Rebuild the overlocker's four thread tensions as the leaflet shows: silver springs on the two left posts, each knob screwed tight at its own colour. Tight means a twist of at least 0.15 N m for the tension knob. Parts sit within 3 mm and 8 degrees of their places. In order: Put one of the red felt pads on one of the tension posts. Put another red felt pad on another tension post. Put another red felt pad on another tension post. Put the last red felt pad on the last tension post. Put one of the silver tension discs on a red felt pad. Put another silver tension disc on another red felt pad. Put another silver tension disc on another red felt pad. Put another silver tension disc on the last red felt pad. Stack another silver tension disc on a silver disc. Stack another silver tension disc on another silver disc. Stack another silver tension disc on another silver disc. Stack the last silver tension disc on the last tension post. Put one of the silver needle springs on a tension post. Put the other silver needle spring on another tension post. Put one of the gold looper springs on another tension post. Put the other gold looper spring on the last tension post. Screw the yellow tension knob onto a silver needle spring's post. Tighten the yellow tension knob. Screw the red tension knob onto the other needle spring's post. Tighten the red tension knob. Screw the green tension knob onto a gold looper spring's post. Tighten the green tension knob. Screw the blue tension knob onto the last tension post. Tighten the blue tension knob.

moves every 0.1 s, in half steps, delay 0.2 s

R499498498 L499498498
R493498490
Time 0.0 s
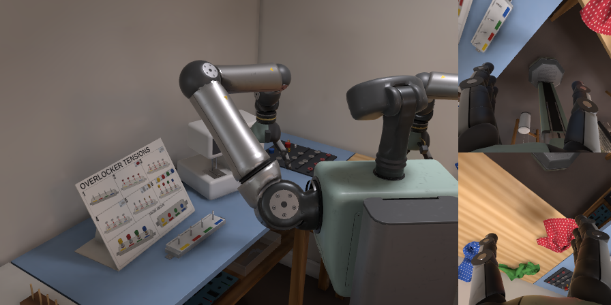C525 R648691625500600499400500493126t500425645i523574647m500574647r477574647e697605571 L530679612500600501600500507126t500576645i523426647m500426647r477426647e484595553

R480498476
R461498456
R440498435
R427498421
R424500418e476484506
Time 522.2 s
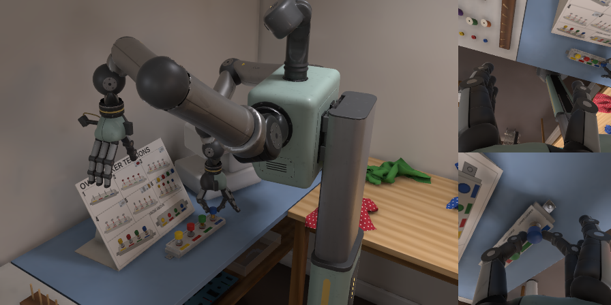C525 R491743650500600500599500510020t500480644i523579645m500518646r477584643e508638713 L431652553500600501540499592126t500576645i523426647m500426647r477426647e471576490

R502498499500610500500
R502498499498612501500e505506502
R502500499501610502500e493486499
R502498499500610500500
R500498500500610500500
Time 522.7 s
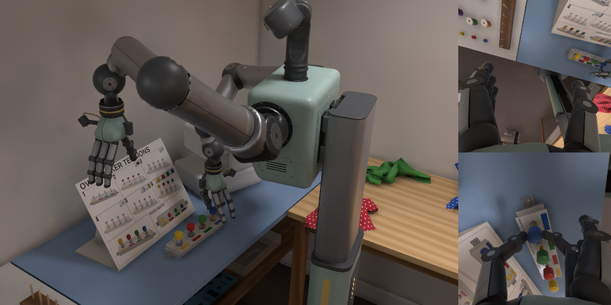C525 R491743650500600500549499413021t500480645i523579645m500518646r477584643e509641714 L431652553500600501540499592126t500576645i523426647m500426647r477426647e471576490

R500500500500612500500e502510499
R500500500500610500500e492486497
R500498500498612501500
R500498500500610500500e503506503
R500500500500610500500e501504502
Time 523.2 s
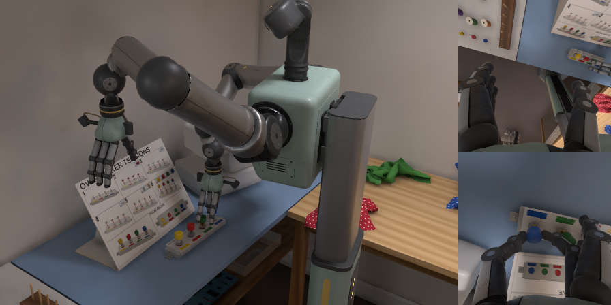C525 R491743650500600500458500409020t500479645i523579645m500518646r477584643e509641713 L431652553500600501540499592126t500576645i523426647m500426647r477426647e471576491

R501500502500610500500e495490498
R501498502500610500500
R501498502500604500500
R503500501500564500500e503506503
hold
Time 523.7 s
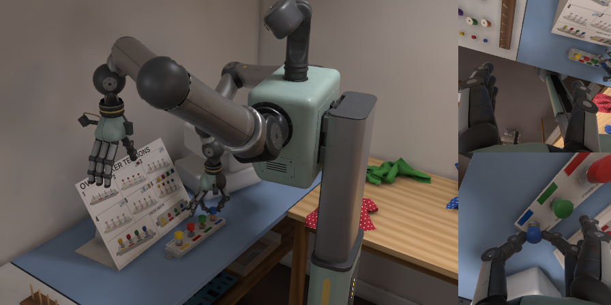C525 R491743650500600500400500501020t500479645i523579645m500517646r477584643e510642714 L431653553500600501540499592126t500576645i523426647m500426647r477426647e471576491

hold
R503498501500500500500
hold
Rt500510497i500499500m500487495r500504498
R503500501501498502500t500503499m500495499r500501499
R503500501501494502500t500499500i500501500m500501500r500499500
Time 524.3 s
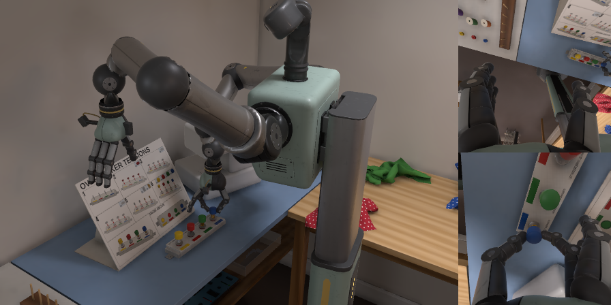C525 R491743650500600500402500519020t500479645i523579645m500517646r477584643e510642714 L431653553500600501540499592126t500576645i523426647m500426647r477426647e471576491

R502498499500486500500i500501500r500499501
R502500499500472500500t500499500r500497502
R503500501500436500500t500499500m500500499
R503500501500400500500t500497500i500504498m500503500r500503498e494486496
R502498499500386500500t500496500m500504500
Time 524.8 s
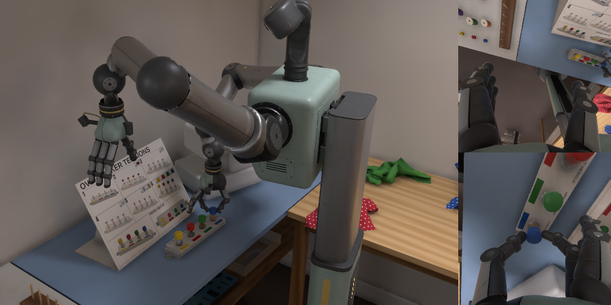C525 R491743650500600500400500501025t500477645i523579645m500519646r477584643e510641714 L431652553500600501540499592126t500576645i523426647m500426647r477426647e471576491

R502498499500384500500t500498500i500507496r500508495e489476496
R503498501500386500500i500513492r500511492
R503498501500384500500i500513491r500510493
R503498501500382500500i500514490r500511492
R503500501501382502500r500508493e490480493
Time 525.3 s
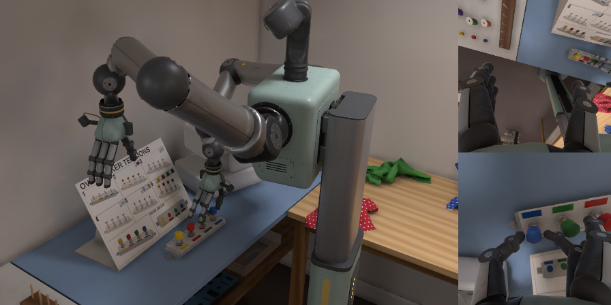C525 R491743650500600500451500413031t500474645i523589639m500523646r477592638e507636713 L431653553500600501540499592126t500576645i523426647m500426647r477426647e471576491

R503500501501384502500i500507495
R503498501500386500500i500504497r500504496e489476490
R503498501502384499500r500504496
R500498500501384502500i500501499r500504496
R502500499500384500500e489480490
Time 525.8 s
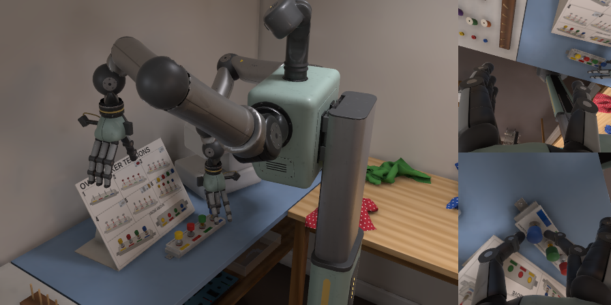C525 R491743650500600500557500418032t500474645i523602630m500523646r477598633e504630710 L431653553500600501540499592126t500576645i523426647m500426647r477426647e471576491

R503500501500386500500
R503498501500384500500
R503498501501384502500e497496499
R503498501501382502500r500504496
R503500501500382500500e497496497
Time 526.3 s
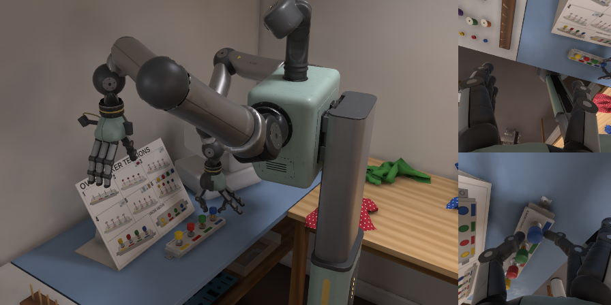C525 R491743650500600500599500513032t500474645i523602629m500523646r477598634e502626708 L431653553500600501540499592126t500576645i523426647m500426647r477426647e471576490

R503498501500384500500e502506505
R503500501500384500500
R503500501500384500500e497500499
R503498501501382502500r500504497e502504504
R503498501501384502500
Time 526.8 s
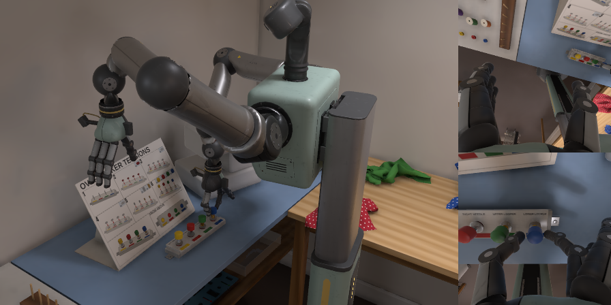C525 R491743650500600500543500590032t500474645i523602629m500523646r477597634e502626708 L431653553500600501540499592126t500576645i523426647m500426647r477426647e471576490

R503498501500384500500
R503500501500384500500r500504496
R502500499500392500500
R503498501500432500500r500504497
Rr500503498
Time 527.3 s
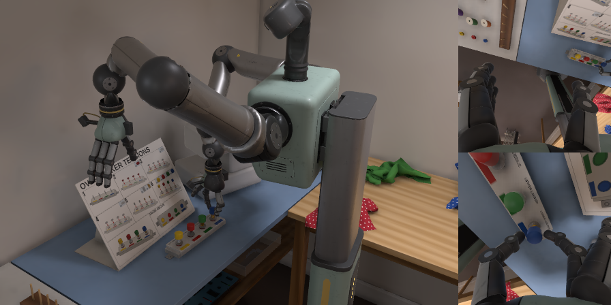C525 R491743650500600500430500571032t500474645i523602629m500523646r477600632e500623706 L431652553500600501540499592126t500576645i523426647m500426647r477426647e471576490

R503498501r500504497
R504500500500500500500r500501499
Rt500502500m500499500
Rt500505500m500496500
Rt500505500
Rt500505500m500496500
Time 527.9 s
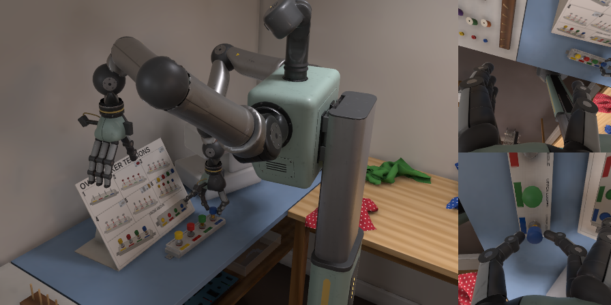C525 R491743650500600500417500556031t500474645i523602629m500523646r477602629e500622706 L431652553500600501540499592126t500576645i523426647m500426647r477426647e471576490

Rt500505500m500496500
Rt500501500m500499500
Rt500505498i500498502m500492497r500498501
Rt500510496i500494505m500485494r500495504
R501498502500508500500t500513495m500481492r500494505
R501498502500546500500i500494505m500482493r500494505
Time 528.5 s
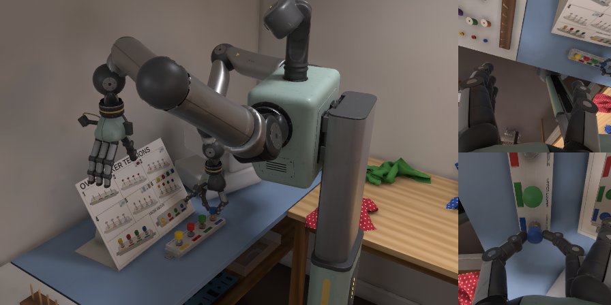C525 R491743650500600500417500556022t500480645i523602630m500519646r477601630e500622706 L431652553500600501540499592126t500576645i523426647m500426647r477426647e471576490

R503498501501588502500t500513495i500494505m500482493r500494505
R503498501501606502500i500493505r500493505e509518511 Le499498503
R503498501498610501500i500493505r500493504
R503498501498612501500i500494504r500493504
R503498501500610500500i500494504r500493504e507516510
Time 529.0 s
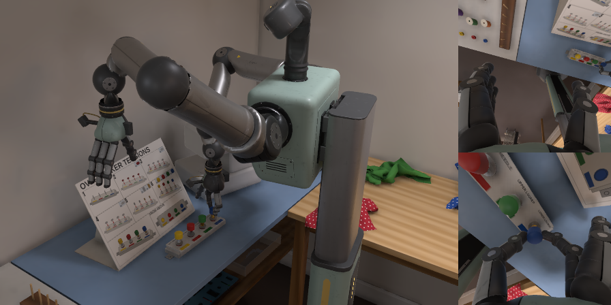C525 R491743650500600500469500595020t500480645i523592638m500518646r477592638e502626707 L431652553500600501540499592126t500576645i523426647m500426647r477426647e471576490

R503498501500610500500r500493504
R503498501500610500500r500493504
R503498501498610501500r500494503
R503498501498610501500e510516508
R504498500500610500500
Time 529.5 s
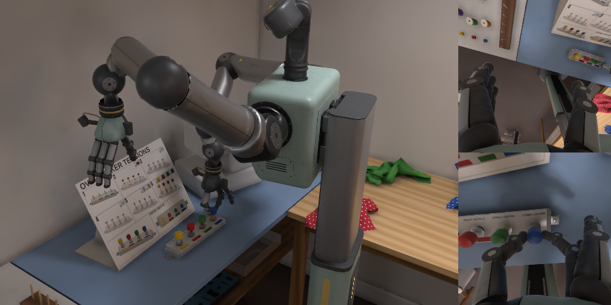C525 R491743650500600500567500574020t500480645i523585642m500518646r477582643e504631710 L431653553500600501540499592126t500576645i523426647m500426647r477426647e471576490

R504498500500610500500
R504498500500612500500
R504498500498610501500e510512507
R504498500498610501500
R504498500500610500500
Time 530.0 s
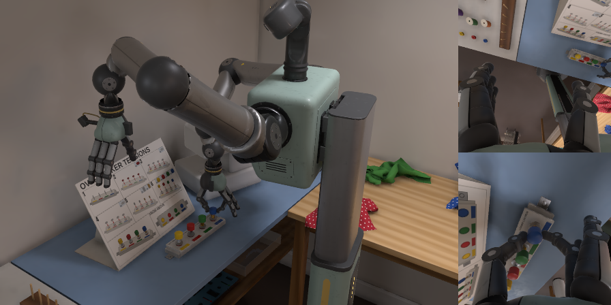C525 R491743650500600500598500478020t500480645i523585642m500518646r477579645e507637712 L431653553500600501540499592126t500576645i523426647m500426647r477426647e471576491

R504498500500610500500
R504498498500610500500
R504498498500610500500e505516502
R502498499498610501500e500498500
R502498499498610501500e497490499
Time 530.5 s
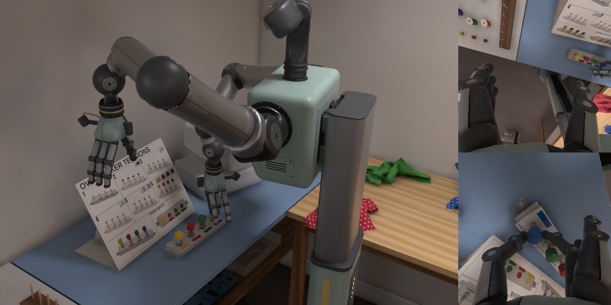C525 R491743650500600500530500405020t500480645i523585642m500518646r477579645e510642714 L431653553500600501540499592126t500576645i523426647m500426647r477426647e471576490

R502498499500610500500
R502498499500610500500e503508501
R502498499500612500500e498498501
R502498499500610500500e496492500
R502498499500610500500e497498499
